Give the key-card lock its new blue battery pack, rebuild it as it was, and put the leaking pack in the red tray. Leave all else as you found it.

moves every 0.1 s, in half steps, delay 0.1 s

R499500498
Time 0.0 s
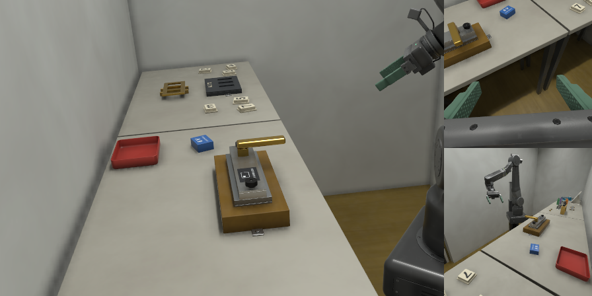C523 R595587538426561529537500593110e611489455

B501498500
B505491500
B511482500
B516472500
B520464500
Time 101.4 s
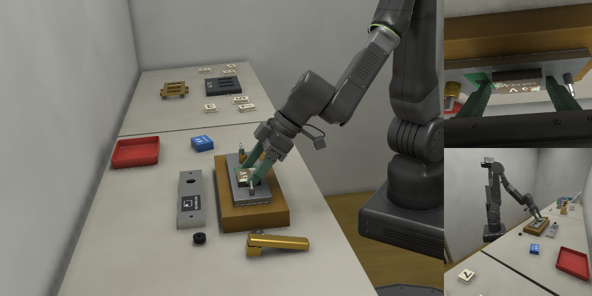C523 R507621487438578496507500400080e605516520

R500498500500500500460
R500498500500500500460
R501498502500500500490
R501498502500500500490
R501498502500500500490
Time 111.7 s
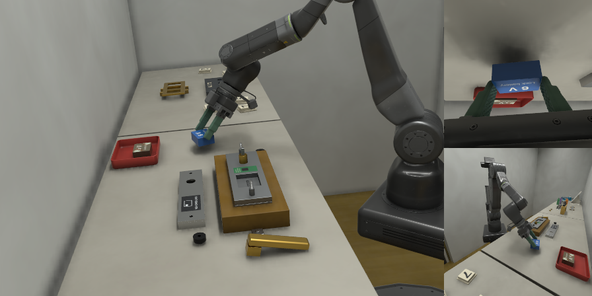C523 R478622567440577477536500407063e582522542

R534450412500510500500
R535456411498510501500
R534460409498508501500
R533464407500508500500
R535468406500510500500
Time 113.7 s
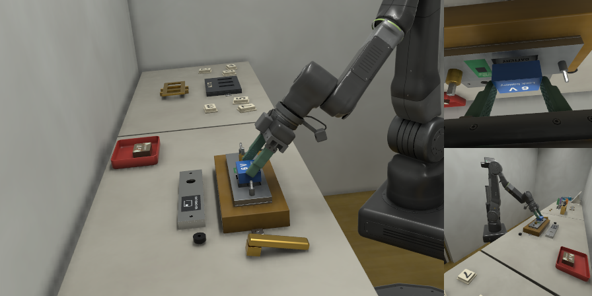C523 R507615487436576495507499400063e609515522

hold
hold
R498500504
hold
hold
R501498502
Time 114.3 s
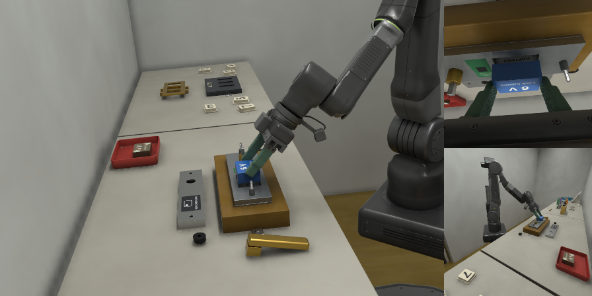C523 R507616487436576495507499400063e609515522

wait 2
R499500503492500491500
R501502502488500484500
R503506501491500489500
R503510501
R499508503
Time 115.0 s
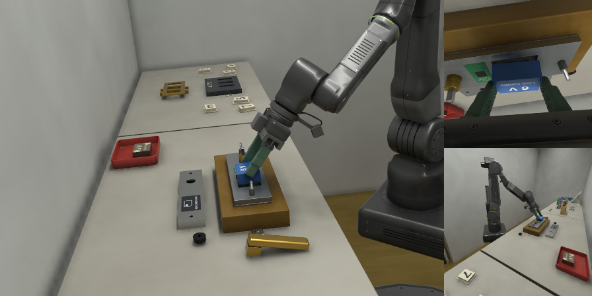C523 R507617487442581490507492401063e608515522

R498502504
R496498505
R496498505
R499500506503500505500
R499502503508500509500
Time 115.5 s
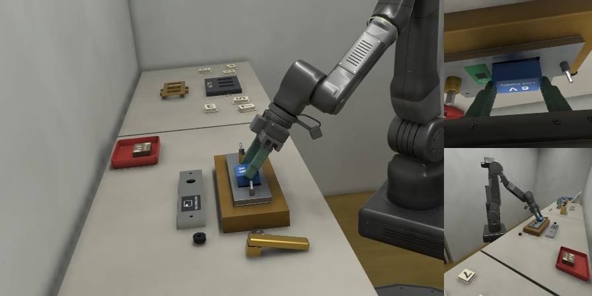C523 R506618488441580491507493400063e607515522

R499504503509500511500
R501506502508500509500
R501508502
R501510502
R501510502
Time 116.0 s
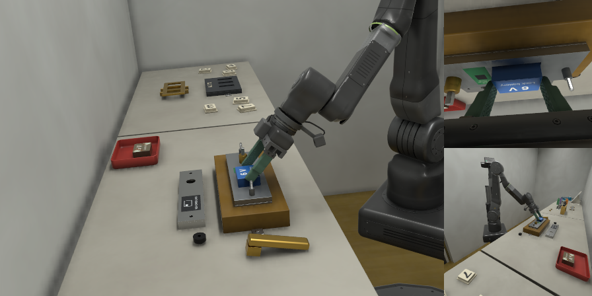C523 R506620487436577495507499400063e606515521

R501508502
hold
R501500502
hold
hold
R501500502500500500517
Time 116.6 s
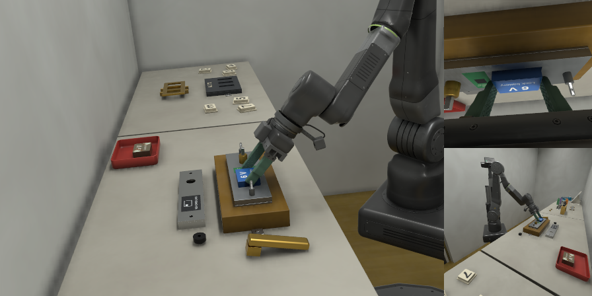C523 R506621487436577495507499400063e605516520

hold
hold
hold
R501492502
R501480502
